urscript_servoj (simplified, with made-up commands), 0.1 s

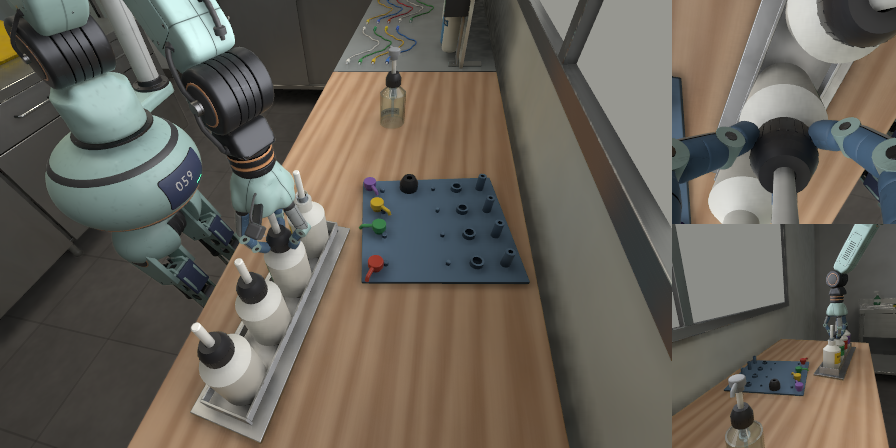R joints 24 32 110 3 34 166, 428 -191 150, 0 0 -100, -98 21 0, 37, tips 0 -26 147, 23 13 147, -23 14 147. Torso joints 319. Base. Camera 642 -504 556, -23 64 -73, 97 23 -10
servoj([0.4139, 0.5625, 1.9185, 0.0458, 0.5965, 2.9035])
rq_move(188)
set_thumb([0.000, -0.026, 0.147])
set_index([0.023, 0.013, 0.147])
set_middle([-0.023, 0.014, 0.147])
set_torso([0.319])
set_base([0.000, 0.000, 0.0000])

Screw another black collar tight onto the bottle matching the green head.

servoj([0.4142, 0.5588, 1.9186, 0.0460, 0.6001, 2.9025])
rq_move(211)
set_thumb([0.000, -0.027, 0.147])
set_index([0.024, 0.014, 0.147])
set_middle([-0.024, 0.015, 0.147])
